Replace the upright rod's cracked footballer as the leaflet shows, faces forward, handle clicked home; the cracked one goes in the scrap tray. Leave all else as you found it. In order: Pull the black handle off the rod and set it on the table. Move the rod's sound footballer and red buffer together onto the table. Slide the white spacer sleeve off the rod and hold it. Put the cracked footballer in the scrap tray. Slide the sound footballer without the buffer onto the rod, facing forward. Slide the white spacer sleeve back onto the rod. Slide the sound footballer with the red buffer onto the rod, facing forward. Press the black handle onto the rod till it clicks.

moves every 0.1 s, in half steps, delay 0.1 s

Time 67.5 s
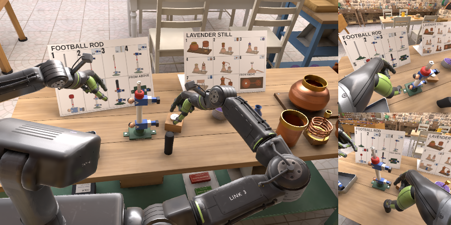C540 R514673438446583490482500598031t515515625i515579626m507544574r490540566l479539560e578641350 L451655451558581510519499402026t515481624i515425625m506456574r490460566l478461560e362628380

R521552478498500504500
R511528487500500502500
R505510494
R500502496
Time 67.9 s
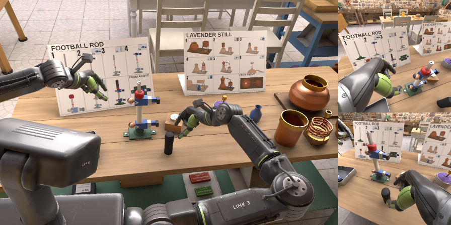C540 R518681435444582490482500598031t515515625i515579626m507544574r490540566l479539560e580647346 L451655451558581510519499402026t515481624i515425625m506456574r490460566l478461560e362628380

hold
hold
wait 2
R488514497
R476532495
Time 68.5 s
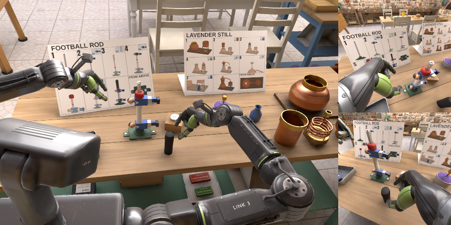C540 R517682435444582490482500598032t515515625i515579626m507544574r490540566l479539560e580647346 L451655451558581510519499402026t515481624i515425625m506456574r490460566l478461560e362628380

R472536495
R476532495t500504500i500496500
R479530494t500507499i500495499r500500499
R481526494t500503500i500497500r500499500
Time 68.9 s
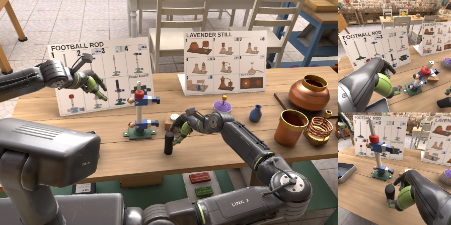C540 R512691434444582490482500598026t515518625i515575625m507544574r490540566l479539560e580647348 L451655451558581510519499402026t515481624i515425625m506456574r490460566l478461560e362628380

R487514494t500507499i500494499r500500499l500500499
Rt500499500i499500500r500500501l501500500
hold
Rt500503500i500497500
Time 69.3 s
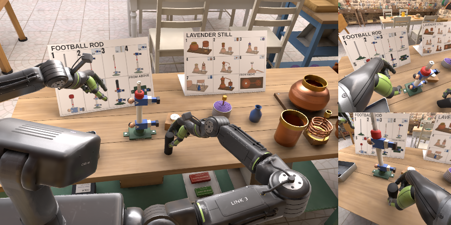C540 R510693433444582490482500598024t515520624i515574625m507544574r490540566l479539559e580647348 L451655451558581510519499402026t515481624i515425625m506456574r490460566l478461560e362628380

Rt500504500
Rt500504500
Rt500504500i500496500r500500499
Rt500502500i500498500
Rt500508498i501491498m500500498r500500498l500500498
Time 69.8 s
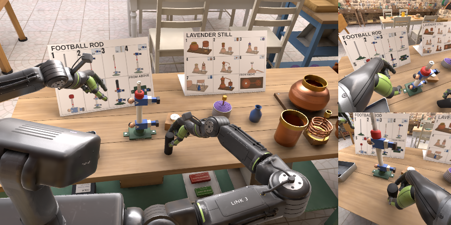C540 R511693434444582490482500598018t515524624i515570625m507544574r490540566l479539560e580647348 L451655451558581510519499402026t515481624i515425625m506456574r490460566l478461560e362628380

Rt501514496i502485496m500500497r500500497
Rt501516496i502484496m500500497r500500497l500500497
Rt501516496i502484496m500500497r500500497
Rm500500497r500500497l501500498
Rt502516496m500500497r500500497l501501498
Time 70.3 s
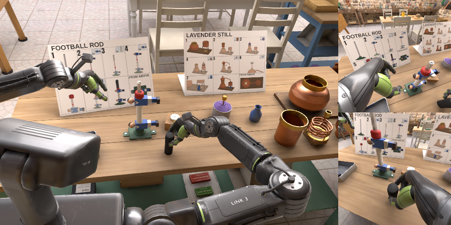C540 R511693433444582490482500598016t515525624i515569625m507544570r490540562l479539556e580647348 L451655451558581510519499402026t515481624i515425625m506456574r490460566l478461560e362628380

Rm500500497r500500497l500501498
hold
R498492500m500500497r500501497l500500498
R498468500
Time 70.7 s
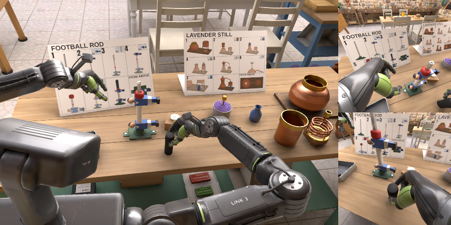C540 R511692434444582490482500598016t515525624i515569625m507544566r490540559l479540553e580647348 L451655451558581510519499402026t515481624i515425625m506456574r490460566l478461560e362628380

R496442502m500501497l500501498
R489418507
R479404512r499501499l500501499
R470400517498500500500e481452528
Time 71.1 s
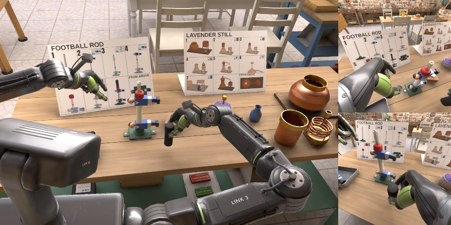C540 R508676435444582490482500598016t515525624i515569625m507545563r490541557l478541552e578641350 L451655451558581510519499402026t515481624i515425625m506456574r490460566l478461560e362628380

R465402522
R465404526r500502499
R465402526
R463404524
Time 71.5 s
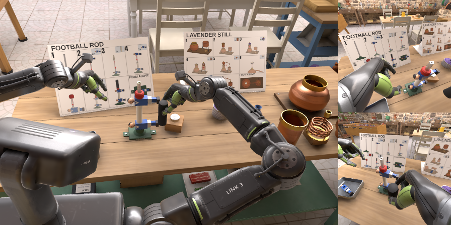C540 R501655441444582489482501598016t515525624i515569625m507545563r490543556l478541551e571628357 L451655451558581510519499402026t515481624i515425625m506456574r490460566l478461560e362628380

R463404522500500498500
R465402522
R465402524
R463404524498502500500
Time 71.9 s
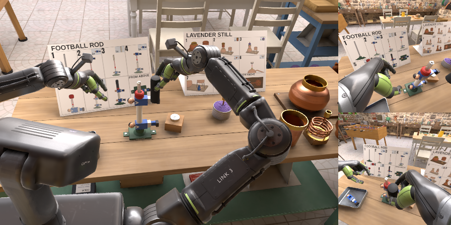C540 R493634447445582489482501598016t515525624i515569625m507545563r490543556l478541551e561616363 L451655451558581510519499402026t515481624i515425625m506456574r490460566l478461560e362628380

R461408526
R455422529e437472543
R450444533e438486548
R458486530e458496536
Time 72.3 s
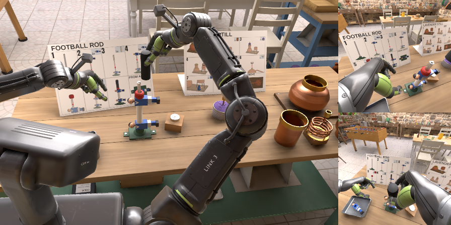C540 R483618453445582488482502598016t515525624i515569625m507545563r490543556l478541551e547609372 L451655451558581511519499402026t515481624i515425625m506456574r490460566l478461560e362628380

R470518521e481504522
R485532508
R494530499
R498518498
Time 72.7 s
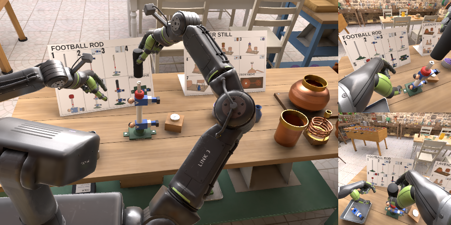C540 R479624456444582488482502598016t515525624i515569625m507545563r490543556l478541551e546610375 L451655451558581510519499402026t515481624i515425625m506456574r490460566l478461560e362628380

R498506498
R498500498500500498500
hold
R498498498
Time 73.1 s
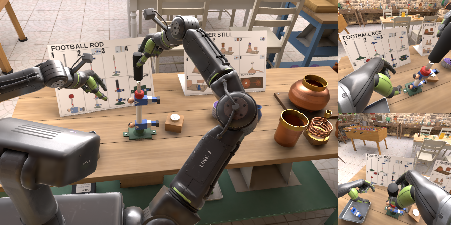C540 R479625457445583488482502598016t515525624i515569625m507545563r490543556l478541551e546610375 L451655451558581510519499402026t515481624i515425625m506456574r490460566l478461560e362628380

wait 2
R500500498
R500504498
R500506496502500500500
R500508496
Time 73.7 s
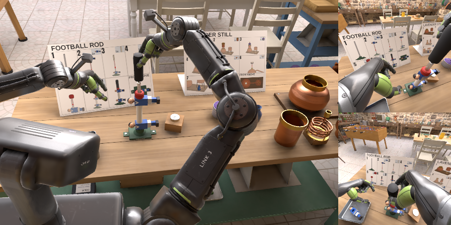C540 R479627457445583488482502598016t515525624i515569625m507545563r490543556l478541551e547611374 L451655451558581510519499402026t515481624i515425625m506456574r490460566l478461560e362628380

R500508498
R498508498
R498508498
R498508498
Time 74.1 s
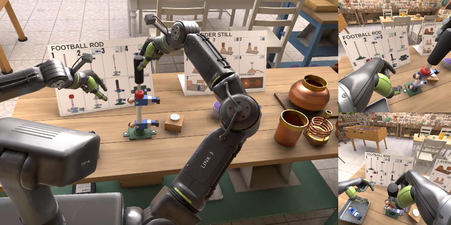C540 R479629457445583489482502598016t515525624i515569625m507545563r490543556l478541551e548612374 L451655451558581510519499402026t515481624i515425625m506456574r490460566l478461560e362628380

R498508498
R498506496
R498502496
R498498498
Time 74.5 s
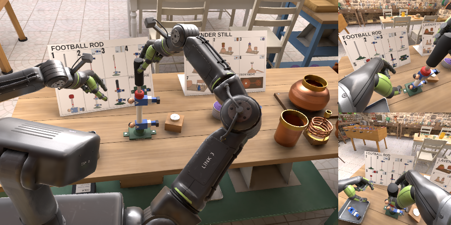C540 R480631457445583489482502598016t515525624i515569625m507545563r490543556l478541551e549612374 L451655451558581510519499402026t515481624i515425625m506456574r490460566l478461560e362628380

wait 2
R498512498t503520494i503480494
R498528498t504531489i505470488m500500501r500500501
R498534498t504534487i506467486
R498532498t504534487i506466486m499500500
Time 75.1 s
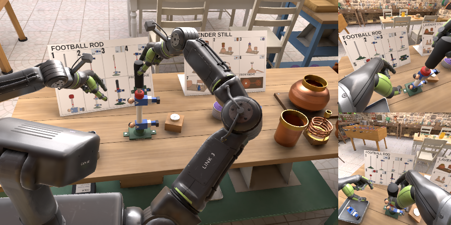C540 R479635457445583489482501598016t516526624i515568625m507545563r490543556l478541551e550614374 L451655451558581510519499402026t515481624i515425625m506456574r490460566l478461560e362628380

R498526496m500500499r500500499
R498520496
R498520496t503535486
R498526498
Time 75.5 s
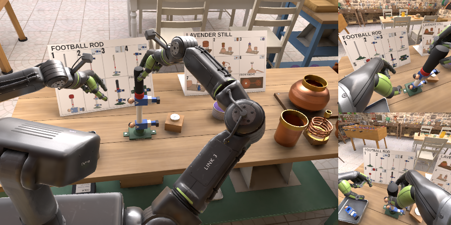C540 R480640457444582490482500598015t517526624i515568625m507545563r490543556l478541551e552616374 L451655451558581511519499402026t515481624i515425625m506456574r490460566l478461560e362628380

R498526498
hold
R496516498
R496506498
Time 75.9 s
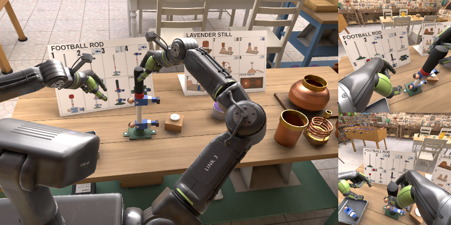C540 R480640457444582490482500598015t517527624i515568625m507545563r490543556l478541551e552616374 L451655451558580511519499402026t515481624i515425625m506456574r490460566l478461560e362628380

R496498498
R496492498
R496492496
R496492496
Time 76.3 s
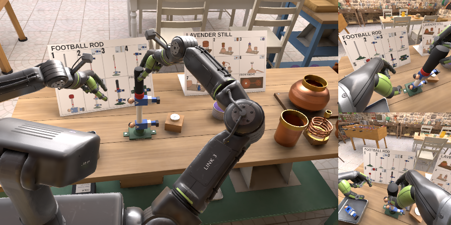C540 R480639457445583489482502598015t516526624i515568625m507545563r490543556l478541551e551615374 L451655451558581510519499402026t515481624i515425625m506456574r490460566l478461560e362628380

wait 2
R498490496
R498488498
hold
Rt505535486
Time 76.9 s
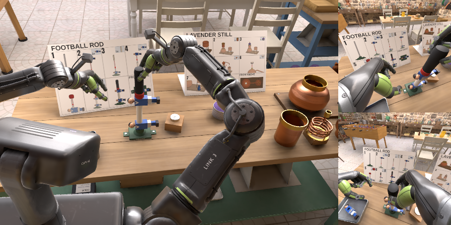C540 R479639457445583488482502598015t515526624i515569625m507545563r490543556l478541551e551615374 L451655451558581510519499402026t515481624i515425625m506456574r490460566l478461560e362628380

hold
hold
R498496496500500500500
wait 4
Rt506534486
hold
hold
Rt504525492i504475492
Rt501508498i501492498
Rt500499500i500501500
Rt500497500i500503500
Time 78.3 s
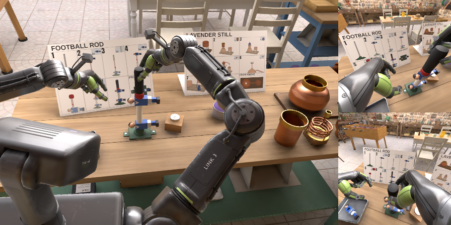C540 R480639457445583489482502598017t515525624i514570625m507545563r490543556l478541551e551615374 L451655451558581510519499402026t515481624i515425625m506456574r490460566l478461560e362628380

R498498498t500494500i500504500m500500501r500500501
R498500498t500491500i501507500m500499505r500499502l501498503
Rt500494500i501505500m500498507r500498506l500498505
Rt500498500i501500500m500499507r500499504
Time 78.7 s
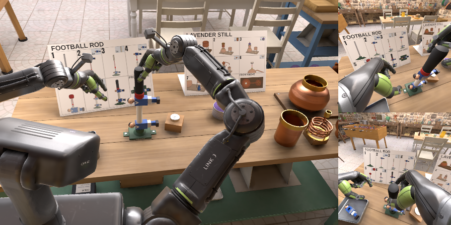C540 R479639457445583489482502598028t515517624i515577625m507543567r490542559l479540554e551615374 L451655451558581510519499402026t515481624i515425625m506456574r490460566l478461560e362628380

R504496498t500495500i500504500m500500506r500497504
R526480501r500498503l501500502
R552466504m499500503r500499503
R574456504l500500502
